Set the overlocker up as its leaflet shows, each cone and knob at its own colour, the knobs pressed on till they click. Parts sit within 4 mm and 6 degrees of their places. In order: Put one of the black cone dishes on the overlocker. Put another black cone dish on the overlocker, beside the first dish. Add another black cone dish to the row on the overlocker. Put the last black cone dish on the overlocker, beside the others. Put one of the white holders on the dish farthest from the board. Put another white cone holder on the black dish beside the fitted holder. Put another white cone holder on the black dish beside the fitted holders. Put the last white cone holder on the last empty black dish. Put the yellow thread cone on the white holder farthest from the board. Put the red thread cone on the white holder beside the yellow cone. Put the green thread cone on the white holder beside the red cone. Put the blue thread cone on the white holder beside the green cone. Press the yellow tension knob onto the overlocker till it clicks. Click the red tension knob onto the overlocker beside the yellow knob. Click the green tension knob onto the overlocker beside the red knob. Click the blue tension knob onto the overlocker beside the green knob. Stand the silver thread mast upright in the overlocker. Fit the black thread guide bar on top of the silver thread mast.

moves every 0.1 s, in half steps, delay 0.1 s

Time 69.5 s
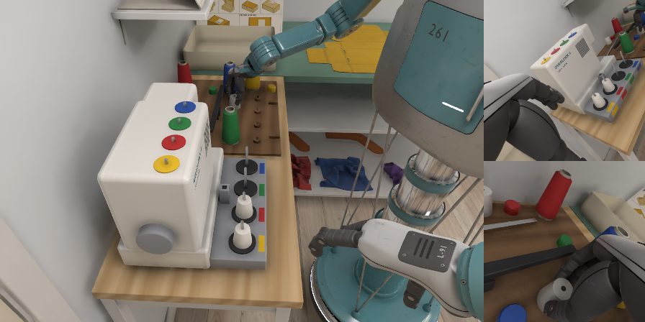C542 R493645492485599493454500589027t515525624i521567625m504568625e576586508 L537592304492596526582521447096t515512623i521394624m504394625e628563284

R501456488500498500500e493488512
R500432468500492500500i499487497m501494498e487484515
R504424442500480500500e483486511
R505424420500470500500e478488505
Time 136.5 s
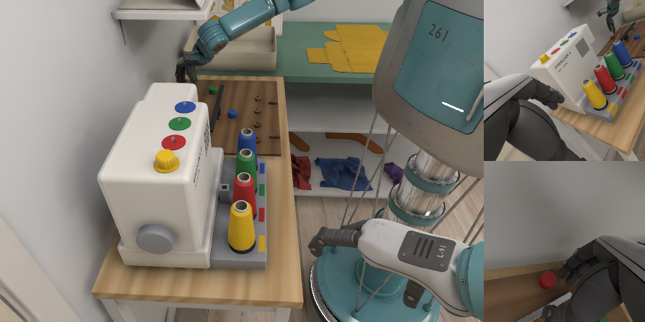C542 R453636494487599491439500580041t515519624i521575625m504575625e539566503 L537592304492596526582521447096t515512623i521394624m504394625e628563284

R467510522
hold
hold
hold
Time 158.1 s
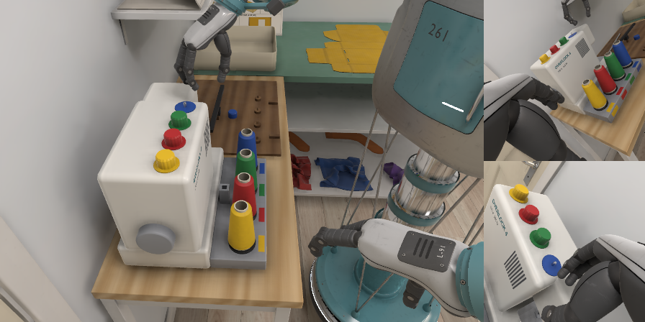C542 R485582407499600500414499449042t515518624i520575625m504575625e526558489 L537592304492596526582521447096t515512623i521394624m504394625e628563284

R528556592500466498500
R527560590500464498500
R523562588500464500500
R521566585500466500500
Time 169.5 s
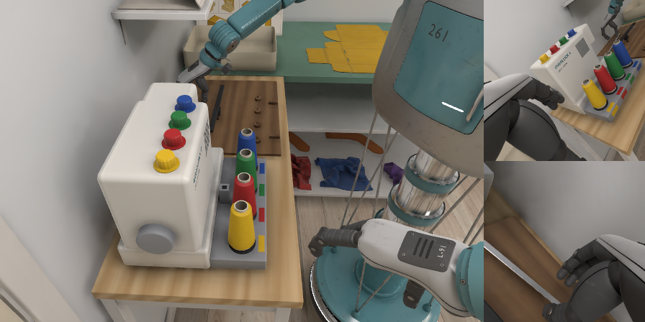C542 R461638473500600500400500493037t515521624i521572625m504573625e543561511 L537592304492596526582521447096t515512623i521394624m504394625e628563284

R485516515
hold
hold
hold
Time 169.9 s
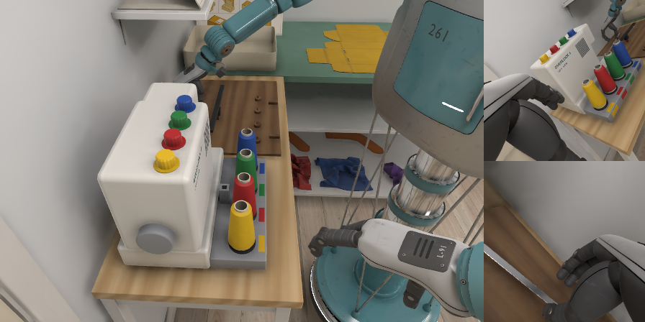C542 R458641476500600500400500493037t515521624i521572625m504573625e542563508 L537592304492596526582521447096t515512623i521394624m504394625e628563284

hold
hold
R500500498
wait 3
R500520498t500505500i500496500m500495500
R502540496
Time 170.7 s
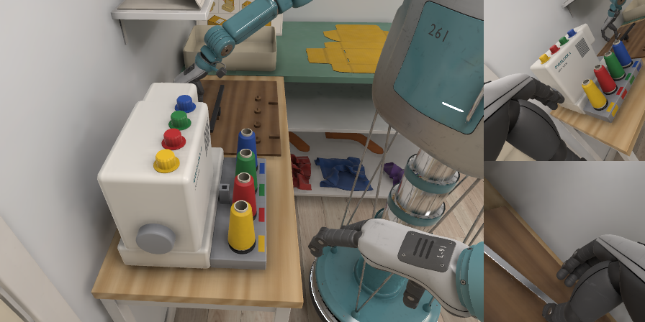C542 R458642476499600501400500493037t515521624i521572625m504572625e542564507 L537592304492596526582521447096t515512623i521394624m504394625e628563284

R502544498i500496500m500495500
R500532500t500503500m500499500
R500518500t501514497i500491498m500496499
Rt500502500i500499500m500499500
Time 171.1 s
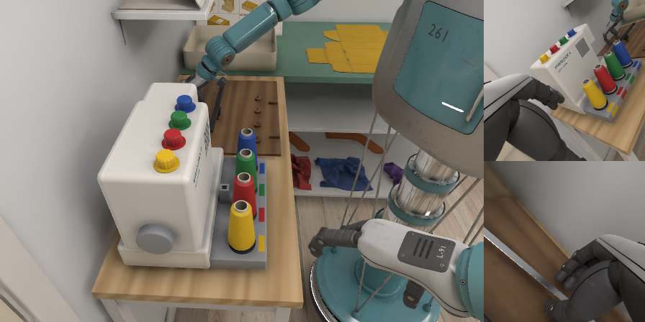C542 R458650475500600500400500493026t515527624i521568625m504567625e541568504 L537592304492596526582521447096t515512623i521394624m504394625e628563284

Rt501511497i500493498m500495498
Rt499494501i500503501m500501500
Rt499493502i500503501m500502501
Rt499492502
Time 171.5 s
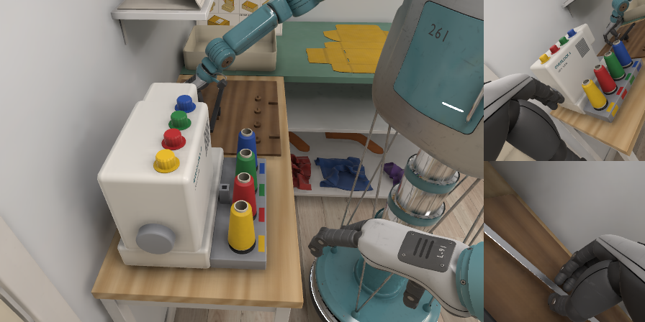C542 R458650475500600501400500493014t516534623i521562624m504564624e541568504 L537592304492596526582521447096t515512623i521394624m504394625e628563284

Rt500499501i500499501m500498501 Lt500498501i500502501m500503500
Rt500505500i500496500m500495500 Lt500492501i500508501m500508500
Ri500495500m500494500 Lt500489501i500511501m500512500
Rt500505500i500494500m500494500 Lt500488500i500513500m500512500
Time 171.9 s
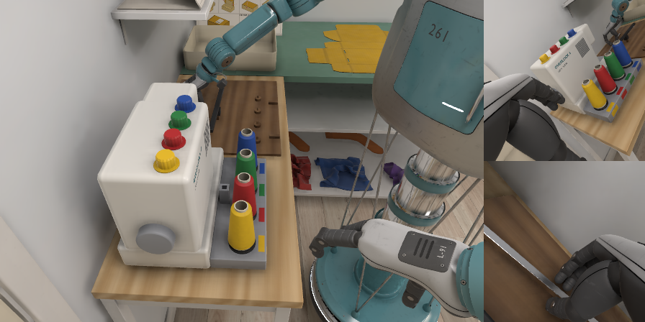C542 R458650475500600500400500493020t515529624i521565626m504564626e541568504 L537592304492596526582521447096t515509624i521398625m504397625e628563284

Rt500505500i500495500m500495500 Lt500488500i500511500m500512500
Rt500505500i500494500m500494500 Lt500488500i500511500m500512500
Rt500506500i500494500m500494500 Lt500486500i500512500m500512500
Rt500507500i500494500m500499500 Lt500487500i500511500m500512500
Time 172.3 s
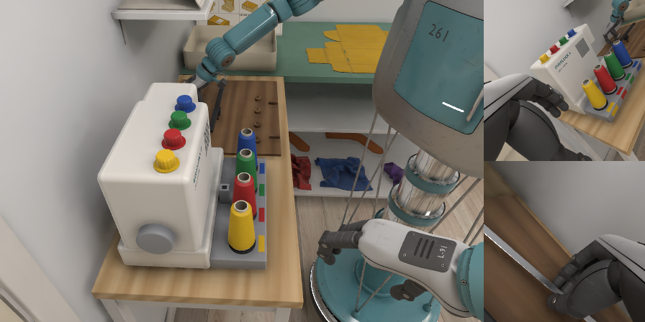C542 R458649475500600500400500493009t515534625i521558626m504557626e541568504 L537592304492596526582521447065t515493624i521414626m504413625e628563284

Rt500505499i500497499m500498499 Lt500489500i500512500m500512500
Rt501512496i500494497m500496498 Lt500491500i500512500m500512500
Rt502518493i499490495m500493497 Lt500491500i500506500m500505500
Rt502520492i499489495m500493496 Lt500498500i500504500m500505500
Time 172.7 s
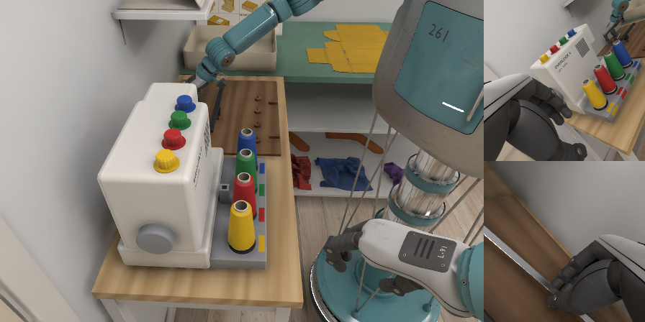C542 R458649475500600500400500493006t515534626i521556626m504556626e541568504 L537592304492596526582521447036t515479624i521429626m504428625e628563284

Rt502520493i499488496m501492497 Lt500497500i500502500
Li500504499
Rm501493497 Lt500492498i500506498m500503499
Lt500498500i500501500m500501500
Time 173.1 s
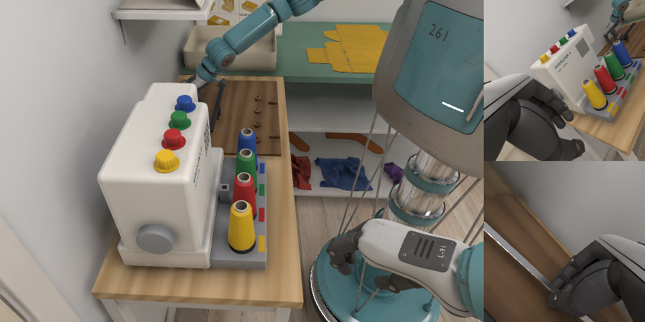C542 R458649475500600501400500493005t516535625i521555626m504555626e541568504 L537592304492596526582521447026t515475624i521433625m504433625e628563284

R500498500 L498500504i500498501m500499500
R500474498e497480514 L485504519500494496500m500499500
R502446494500498500500 L470508534502486494500t500501500
R511428483502490502500 L465510542505478490500
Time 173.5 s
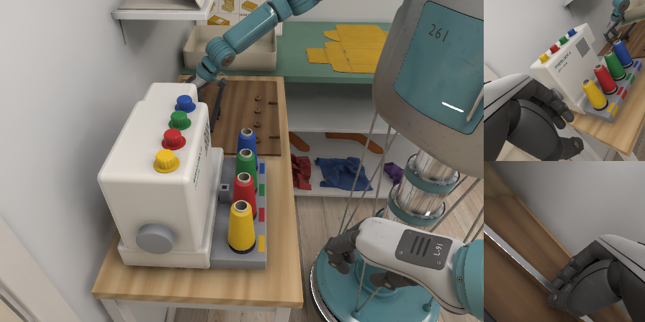C542 R458646475500600501400500493005t516535625i521555626m504555626e541564507 L535593307493596526584519449024t515473624i521434625m504433625e626564285

R522426469506482506500 L467512542505472486500
R526438462507474508500 L468510540505468484500
R527452460509468511500 L468508538505468484500
R527464460511466511500 L470508534505468484500
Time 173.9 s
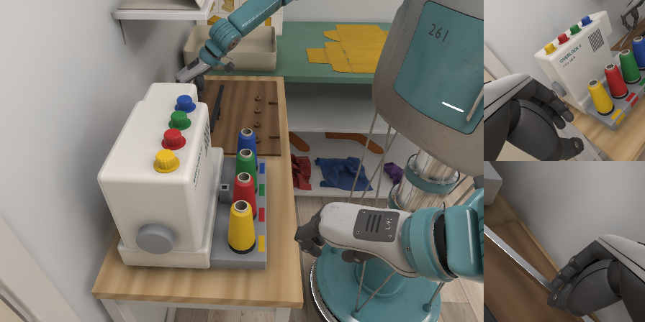C542 R462633470495600504402496481005t516535625i521555626m504555626e543558512 L529595315497596528593513466024t515473624i521434626m504433625e622565287

R529470460513468513500 L472508532505468482500
R529472460513468515500 L474508532505468482500
R527474460513468515500 L474510530505466484500
R524476461513470515500 L472510530505466484500
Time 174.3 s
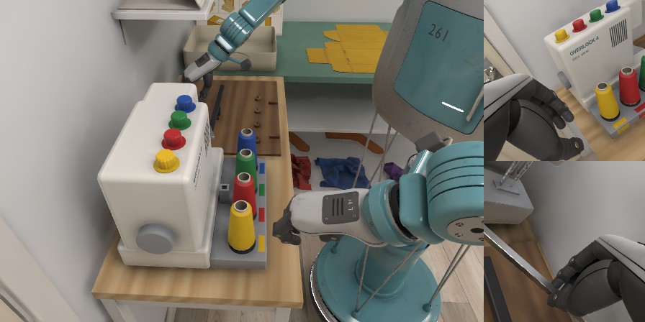C542 R467626462484598511410490458005t516535625i521555626m504555626e545555515 L523597322502595531599501488024t515473624i521434626m504433625e615566290

R524478461513470515500 L472510532505468484500
R524478461515470517500 L474510530505468484500
R522478463515472519500 L476508531505468484500
R522476463515472519500 L476508531505468482500
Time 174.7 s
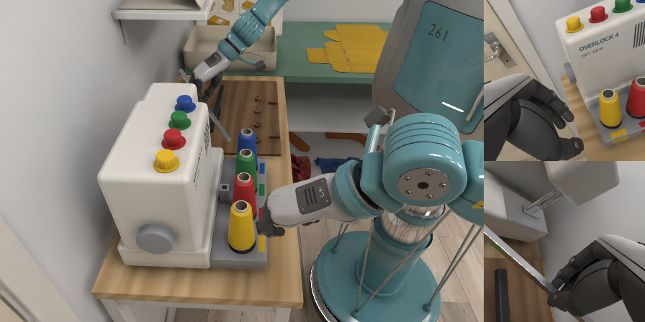C542 R472621454469594516423486437005t516535625i521555626m504555626e546554516 L517599328505593536599490512024t515473624i521434626m504433625e607567294

R522476463515472519500 L474510530505468482500
R522476465515474521500 L474510530505468484500
R522478465515476523500 L474510530505468484500
R520476465517476523500 L474508532505468484500
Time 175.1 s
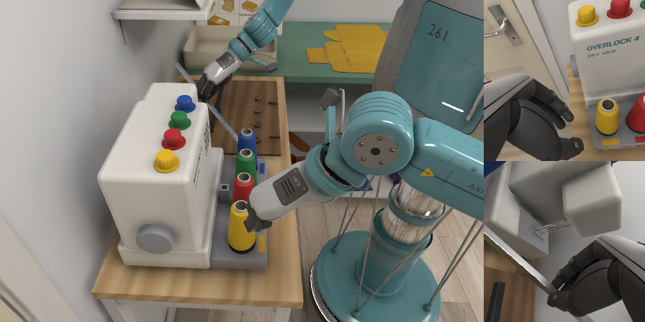C542 R476615445450585519442483420005t516535625i522555626m504555626e546554517 L511601336508590542590475537024t515473624i521434626m504433625e596568303

R520476465517478525500 L472508532503468484500
R518476467515478525500 L472510534503468482500
R520478467515478525500 L472512536505468482500
R520476467516480527500 L470512538505468484500
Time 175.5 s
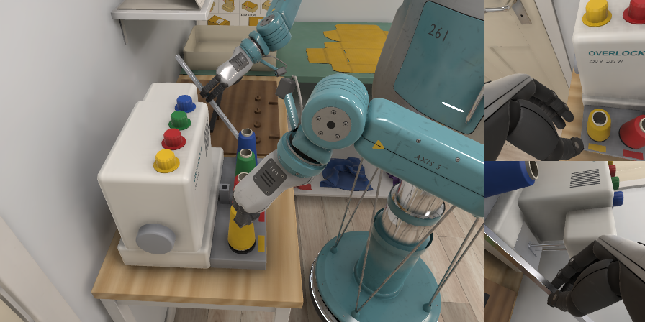C542 R479610439435574518457484411005t516535625i522555626m504555626e546556516 L506602342509588546577464553024t515473624i521434626m504433625e589567310

R518476465516482529500 L468512538505470486500
R518476465514482529500e497514490 L466510540503478488500
R518476465514482529500e495514488 L468510538502486492500
R518474465514484531500e497518486 L478506525500492498500
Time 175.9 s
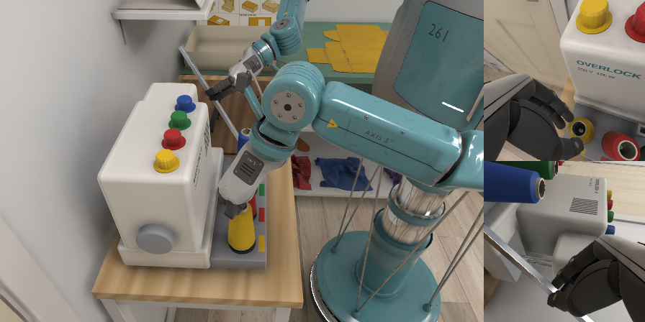C542 R483604431417554515475488404005t516535625i522555626m504555626e546560514 L499605352509585552559454566024t515473624i521434626m504433625e578563324

R518474463514486531500
R518474461514486531500
R516474461514486533500 L500500498500500500500
R517474457512486533500 L500500500
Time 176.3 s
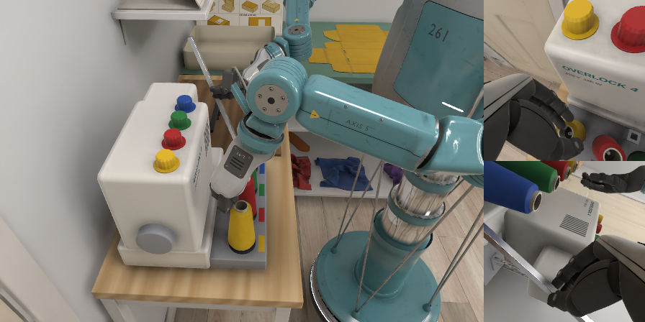C542 R486598424407535511486493401005t516535625i522555626m504555626e546563512 L497606354507585552557454568024t515473624i521434626m504433625e578563325

R517472453512488533500
R517466443510490533500
R518464433510490529500
R517464417507494518500
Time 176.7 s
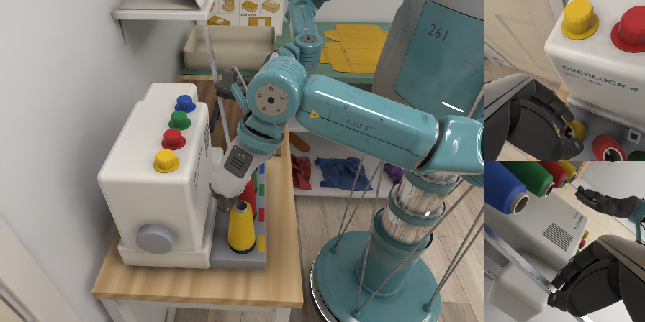C542 R490590411400509504496500400005t516535625i522555626m504555626e545572503 L497606354508585552557454568024t515473624i521434626m504433625e578562325

R514470401e473544412
R506494394e476546398
R500522396e488542399
R499542416e501536418
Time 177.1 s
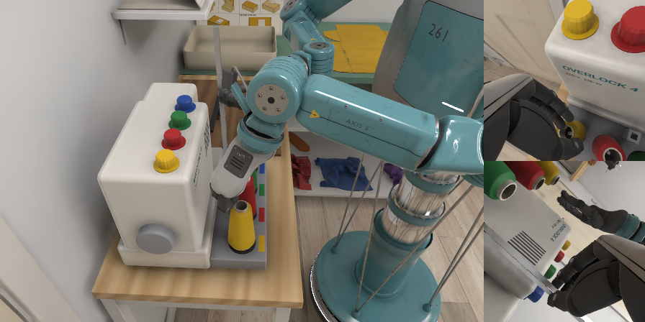C542 R492586393400503502498502400005t516535625i522555626m504555626e541579488 L497606354508585552557454568024t515473624i521434626m504433625e578562325

R502544442
R502530470t501519493i499487495
hold
hold
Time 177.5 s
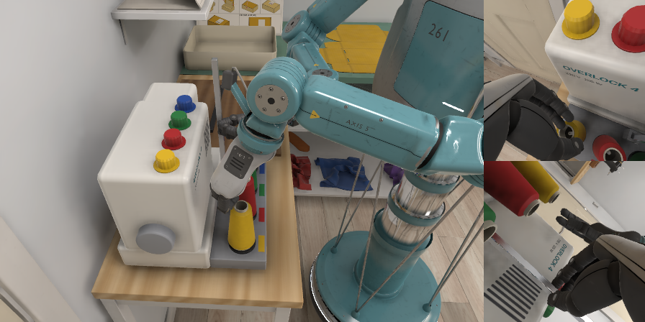C542 R492593380400503502498502400005t516535625i522555626m504555626e542585475 L497606354508585552557454568024t515473624i521434626m504433625e578562325

hold
hold
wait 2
R498500502
hold
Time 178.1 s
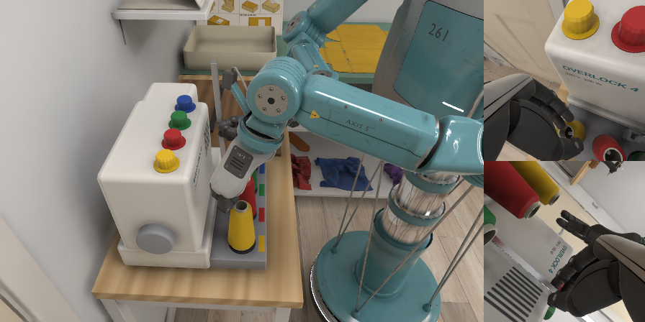C542 R492593380400503502498502400005t516535625i522555626m504555626e542585475 L497606354508585552557454568024t515473624i521434626m504433625e578562325

hold
hold
Rt502519493i498491496
hold
Rt501519493
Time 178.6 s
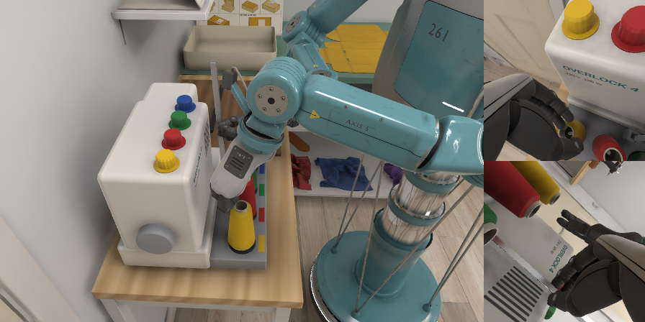C542 R492593380400503502498502400005t516536625i522556626m504555626e541585475 L497606354508585552557454568024t515473624i521434626m504433625e578562325

Rt500519493
Rt499519493
Ri499491497
hold
